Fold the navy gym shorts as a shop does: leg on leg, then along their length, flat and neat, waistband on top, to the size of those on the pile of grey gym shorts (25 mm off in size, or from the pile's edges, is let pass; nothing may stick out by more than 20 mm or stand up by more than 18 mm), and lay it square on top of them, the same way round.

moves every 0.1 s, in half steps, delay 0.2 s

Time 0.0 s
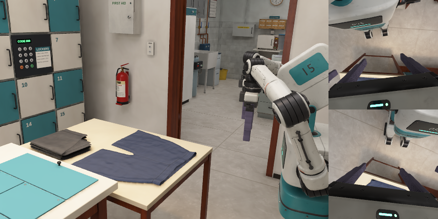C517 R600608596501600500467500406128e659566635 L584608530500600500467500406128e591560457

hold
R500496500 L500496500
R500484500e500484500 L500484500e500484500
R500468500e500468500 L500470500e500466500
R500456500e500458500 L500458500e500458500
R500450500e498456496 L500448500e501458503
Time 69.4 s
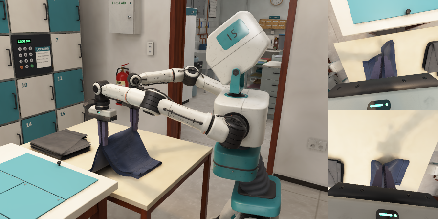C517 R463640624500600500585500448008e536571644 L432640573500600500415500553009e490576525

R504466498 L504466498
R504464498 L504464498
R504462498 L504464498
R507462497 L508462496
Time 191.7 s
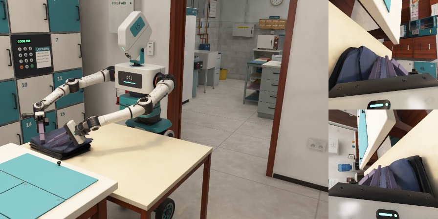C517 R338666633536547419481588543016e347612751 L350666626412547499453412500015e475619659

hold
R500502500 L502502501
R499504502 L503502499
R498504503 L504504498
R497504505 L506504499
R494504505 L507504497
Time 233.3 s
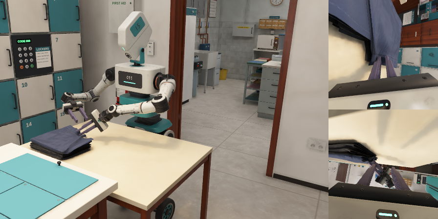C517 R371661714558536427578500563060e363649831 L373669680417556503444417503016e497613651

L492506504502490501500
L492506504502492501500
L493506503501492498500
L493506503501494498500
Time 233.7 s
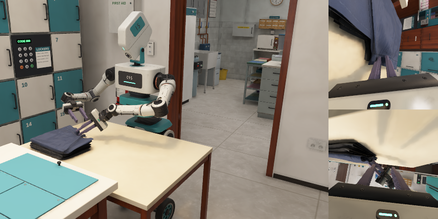C517 R371661714558536427578500563060e363649831 L372669680417555497445417499016e496619652

hold
hold
hold
L498502503
L498498503
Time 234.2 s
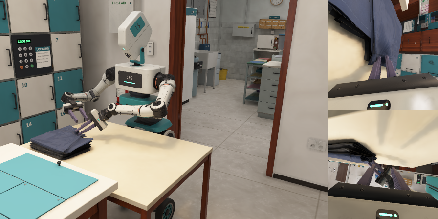C517 R371661714558536427578500563060e363649831 L371669680417556494444417497016e495621653

L499492502
L499488502
L499484502
L502480501
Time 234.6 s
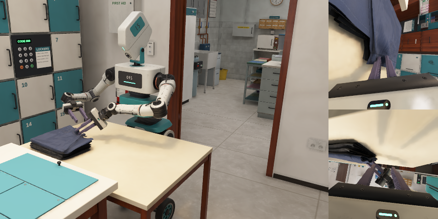C517 R371661714558536427578500563060e363649831 L371668680417556494444417496016e495621653

L503476499
L504470498500498500500
L504466498501498498500
L504462498499498497500
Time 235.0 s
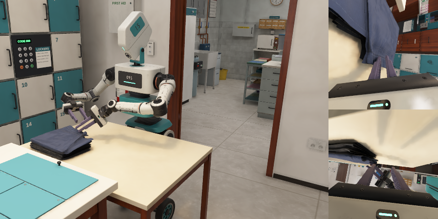C517 R371661714558536427578500563060e363649831 L372663680417556494444417496016e495618652

L506460499501496496500e496464492
L506460499501496496500
L504474498
hold
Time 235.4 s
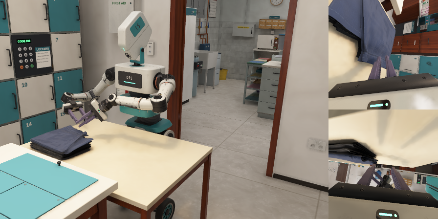C517 R371661714558536427578500563060e363649831 L373655680419558493442419494016e495613651

hold
hold
R493498500508506488497 L502496501491500499500
R486498500518510478500 L504492501482500495500
R483498500520512475500 L504490501477502494500
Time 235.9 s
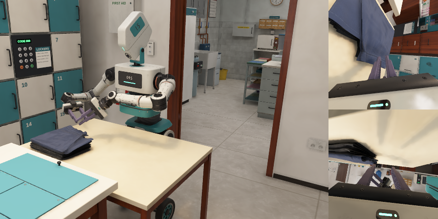C517 R371661714558536427578500563060e363649831 L373653680419559492442419494016e495610651

R483496500517512475500 L506492499479502492500
R483496500517512475492 L506492499479502492500
R483498500520512475490 L504490501479502492500
R484498499520512475500 L506490499479502492500e478472504
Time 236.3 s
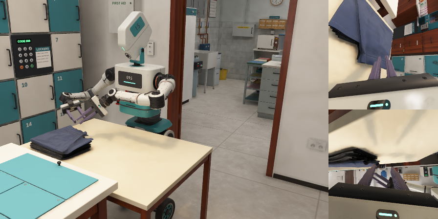C517 R368661714559535427581478554057e361647831 L374651680422560484438422507016e491607651

R484498499519512476496 L506490499480502491500e478468504
R484500499517512475500 L504492501478502490500e474472506
R484500499517512475497e497496501 L504492501479502488500e473472508
R485500497518510478500e492496494 L504490501479502488500e474470509
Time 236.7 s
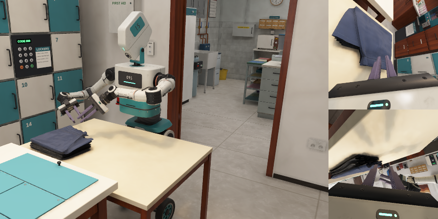C517 R364660714559535427579455542043e358644830 L376648680425562476434428520016e486601652

R485500497518510478496 L506490499479502488500
R485500497518510478500 L503490499480504486500
R485500497518510478500 L501490498480504486500
R486500495518510478500 L501490498480502486500
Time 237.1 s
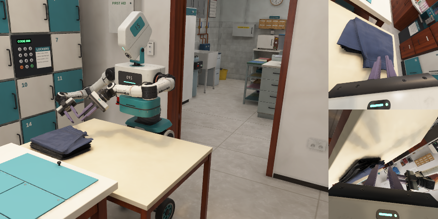C517 R361660714559534427573439530036e356643829 L377647680429563468429437531016e481595654

R486502495518512478500 L503490499481502485500
R486504495518512478500 L502490501481504485500
R487504494516510480500 L500490500483504486500
R486506493515510481500 L501490498484504484500e477468518
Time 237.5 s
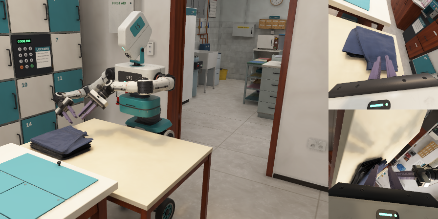C517 R358660713559534427563424516036e354640828 L377644679435565460424450542016e475589657

R486508493515510481500 L501490498484504484500
R487510494515508479500 L501490498484504484500
R488508492514508480500e479472495 L500490500485504483500
R490512493515508481500e467446502 L500490500485504483500
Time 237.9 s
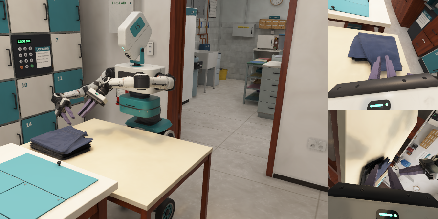C517 R355662712558535427551414501036e352639827 L377642679442566453421465550016e470583660

R486512495515510481500e467442499 L502490501487504484500
R487512494514510483500e471450492 L501490498488504482500
R488514492514508483500e475454490 L500492500490504483500
R490514493514508483500e477460484 L500490500490504483500
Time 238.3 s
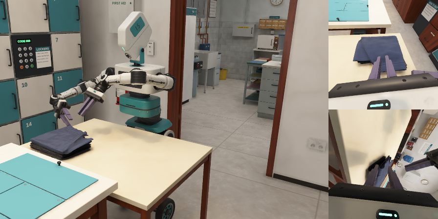C517 R352664710559534427535408486036e346631825 L377640679450568447419483556016e465578665

R489514495512508486500e480466484 L500492500491504484500
R492510497507504493500e488480489 L500494500494502491500
R498504499502502497500
hold
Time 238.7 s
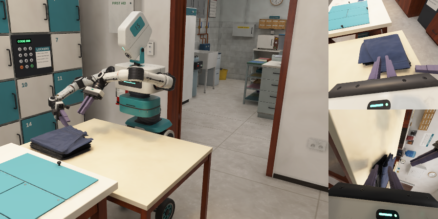C517 R349667708559534427523406475036e341622823 L377638679457570443419498559016e461575669

hold
R506500492
R513502482e494496488
R516502477e491492484
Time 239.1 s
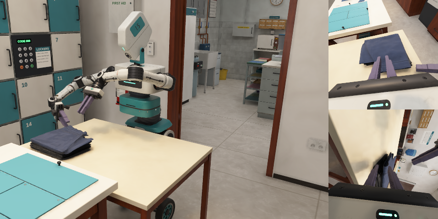C517 R349667708559534426521406473036e341621822 L377637679457570442419500559016e461575669

R516502477e493496483
R518502478e494498484
R516502480e495498487
R513502482e495498487
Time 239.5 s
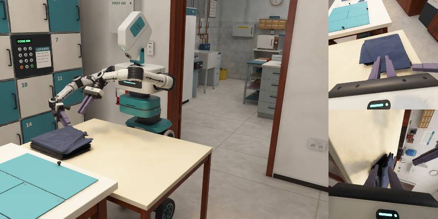C517 R352668704559534427521406474036e339620819 L377637679457570442419500559016e461575669

R513502485e495498487
R512500486e497498491
R510500490e497498493
hold
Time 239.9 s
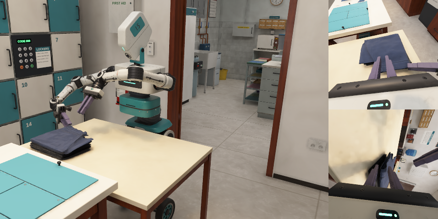C517 R355668699559534427521406473036e338620816 L377638679457570442419500559016e461575669

R501500498
L500500500
R500500500500500500484
R500498500
hold
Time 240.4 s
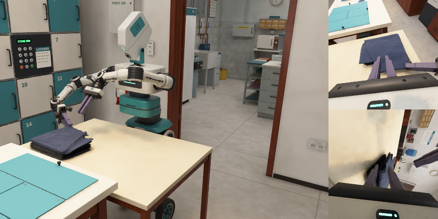C517 R357668698559534427521406473036e338620816 L377638679457570442419500559016e461575669

hold
hold
hold
R500500500500500500490
R500500500500500500490
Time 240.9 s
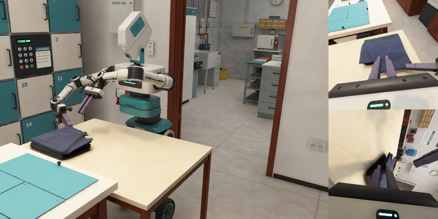C517 R357668698559534427521406473020e338620816 L377638679457570442419500559016e461575669

R500500500500500500495
R500500500500500500495
hold
hold
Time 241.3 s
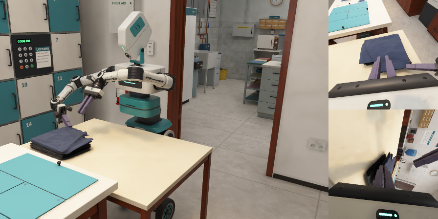C517 R357668698559534427521406473005e338620816 L377638679457570442419500559016e461575669

hold
R500498500500500500490
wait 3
R500498500
hold
hold
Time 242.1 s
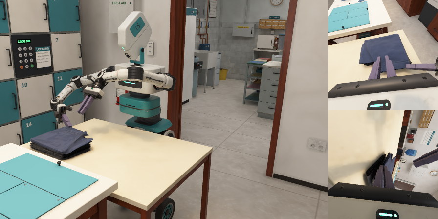C517 R357668698559534427521406473004e338619816 L377638679457570442419500559016e461575669

hold
R497498501
R494496501500498500500
R494494501
R494496501500496500500
R493496500
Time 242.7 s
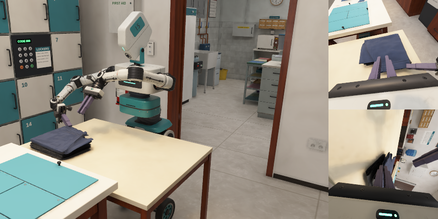C517 R356667698559534427522406473004e338619815 L377638679457570442419500559016e461575669

R493496500500498500500
R492498502500498500500
R492498502500496500500
R490500500
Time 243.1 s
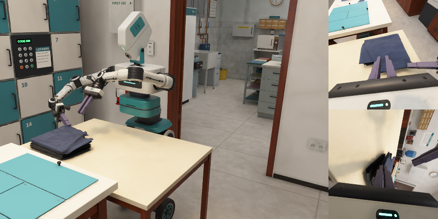C517 R355666698561534428522406474004e337619814 L377638679457570442419500559016e461575669

R490500500500498500500
R490500500500498500500
R491500499500498500500
R491502499500498500500
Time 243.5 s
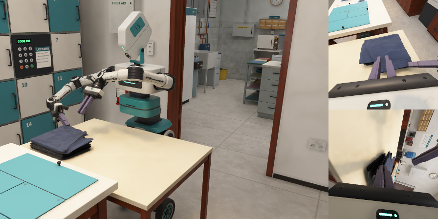C517 R353666699562534430523406474004e337620813 L377638679457570442419500559016e461575669

R493502500500498500500
hold
hold
hold
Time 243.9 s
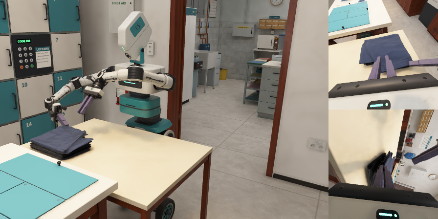C517 R351666698564534431523406475004e337620811 L377638679457570442419500559016e461575669

R499500502500500500518
R499502502
hold
R500502500
R500502500
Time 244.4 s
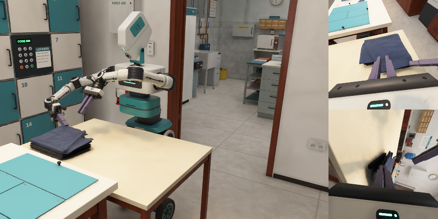C517 R351666699564534431523406475004e337621811 L377638679457570442419500559016e461575669

R499502502
R499502502
R498500503
R493500507
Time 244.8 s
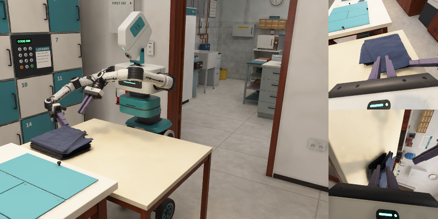C517 R350667699564534431523406475022e337621811 L377638679457570442419500559016e461575669

R488498511
R483498517
R478496521
R477496526
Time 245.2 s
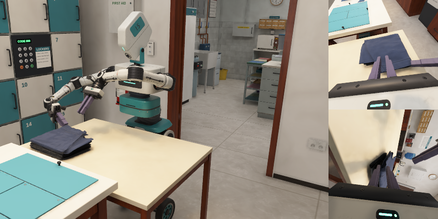C517 R349667701564534431523406475022e337620812 L377638679457570442419500559016e461575669

R480494525500502500500
R483494525
R488494521
R496496517
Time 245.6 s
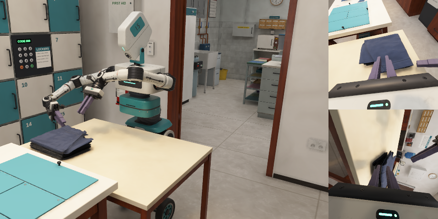C517 R344665706563534430523406475022e337619815 L377638679457570442419500559016e461575669

R504496512498500503506
R512492511493498507500
R515490510489496512512
R516490509487494515500
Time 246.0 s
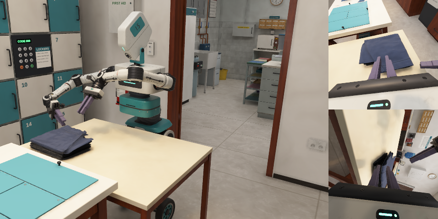C517 R344664709562534430525406476022e338617818 L377638679457570442419500559016e461575669

R519490511485492519506
R522490510480490522500
R522490510478490524506
R522490510477488526500
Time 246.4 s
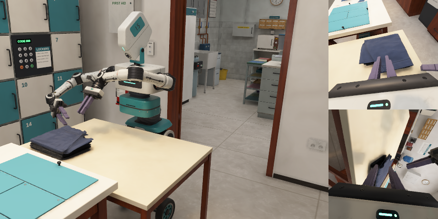C517 R347662712561534429538408488040e339614822 L377638679457570442419500559016e461575669

R520490509477488526506
R521492508477488526500
R519494508479488527506
R519498508481490524500
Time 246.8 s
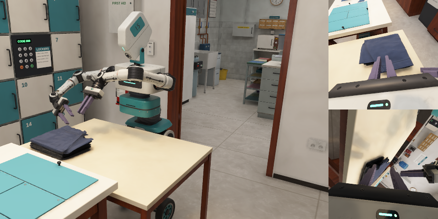C517 R352660714561534428555417507052e340611827 L377638679457570442419500559016e461575669

R515500506482490522506
R517500504484490520500
R515498503484492520506
R514498505484492520500
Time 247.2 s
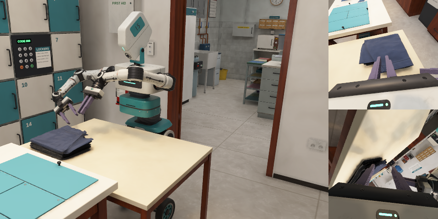C517 R356660715560534428568431524064e341609829 L377638679457570442419500559016e461575669

R514500505484490520500
R512502504484490520500
R514502505485492519500
R515500503485492519500
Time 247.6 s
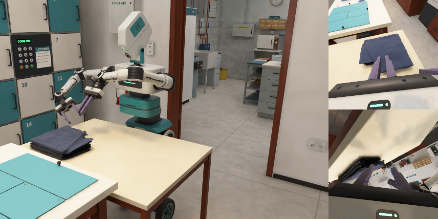C517 R359659716559535427576446536070e341607831 L377638679457570442419500559016e461575669

R513500502484490520500
R513502502484490520500
R510502502485492521500
R510502502485492521500
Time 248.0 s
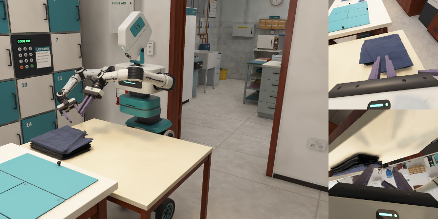C517 R362660717559535427580463547070e342606832 L377638679457570442419500559016e461575669

R512502501485490519500
R512502501485490519500
R512502501485490521500
R510504500485490521500
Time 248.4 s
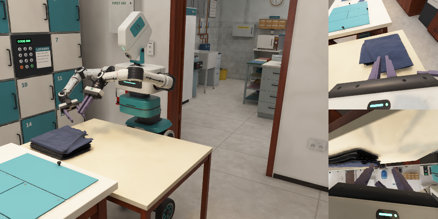C517 R365660717559535427581481556070e342606833 L377638679457570442419500559016e461575669

R508504498486492517500
R506504499492496512500
hold
hold
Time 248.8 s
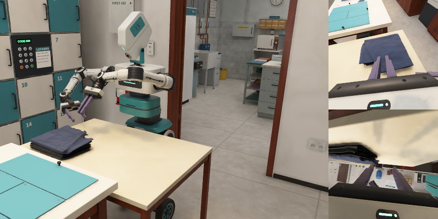C517 R367661717558536427578499562070e342606833 L377638679457570442419500559016e461575669

hold
L486514481500500500512
L471528461501500498525
L465536452
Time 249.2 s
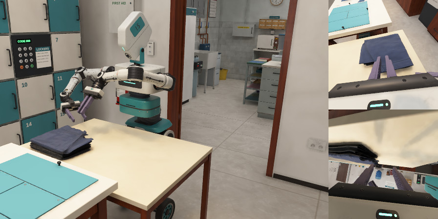C517 R367661717558536427578500562070e342605833 L377638679457569442419500559016e461575669

L468536456501500498538
L470534459
L470536462503502499528
L472536466
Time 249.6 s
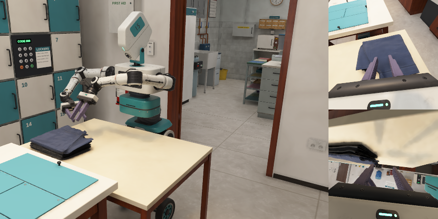C517 R367661717558536427578500562070e342605833 L370645669459571443419500559050e460580668

L477534470500500500513
L483534476501500498500
L484534481
L487534486502500501500
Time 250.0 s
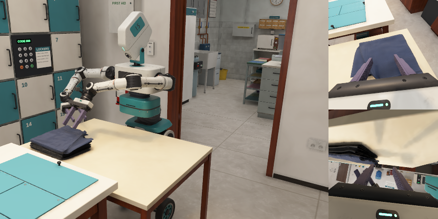C517 R367661717558536427578500562070e342605833 L364653662459572444419500559080e458586668

L491532489503500499500
L494530491
L495526494
L497522498
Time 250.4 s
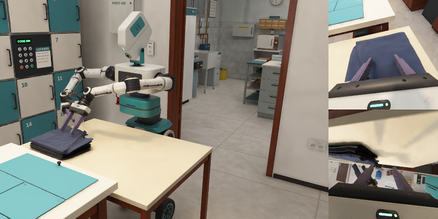C517 R367661717558536427578500562070e342605833 L362661658460573445419500559080e457591669

L500516500
L500514500
L500514500
L500512500e499500502
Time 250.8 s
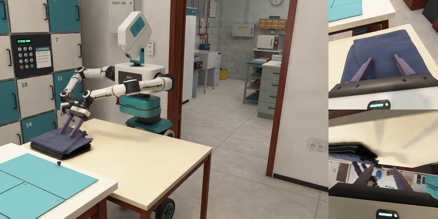C517 R367661717558536427578500562070e342605833 L361665658459573445419500559080e456594669

L500508500e499498502
R500500500 L500506500e499496502
hold
hold
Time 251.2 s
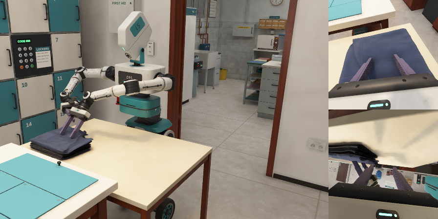C517 R367661717558536427578500562070e342605833 L361667658459573445419500559080e455594669

hold
L502498501
L502492501
L502486501
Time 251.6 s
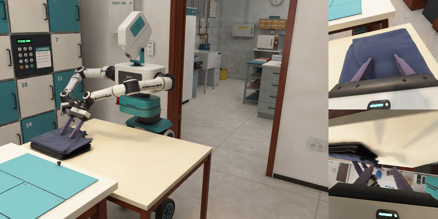C517 R367661717558536427578500562070e342605833 L361667658459573445419500559080e455594669

L500482500
L500478500
L502474501500500500512
L507470505
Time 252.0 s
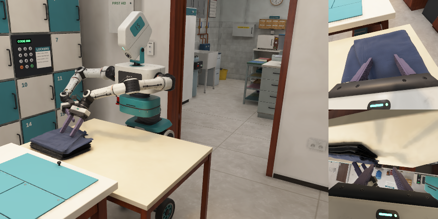C517 R367661717558536427578500562070e342605833 L361663658460573445419500559080e456592669

L513466509500500500523
L522460520499500502500
L534458528497500501536
L543456532496500502500
